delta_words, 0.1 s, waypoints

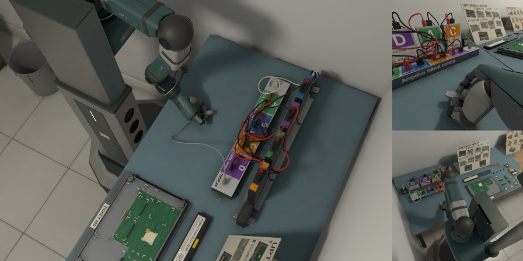R -64 1417 771, 71 70 8, 12 0 -99, 4, tips 18 33 107, 18 59 108, 6 45 62. Base. Camera 1431, -7 89 45, 100 7 0

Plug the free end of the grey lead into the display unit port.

R up 8 tipaway 0 close 4t500506497i501494497m500500500 B501500499
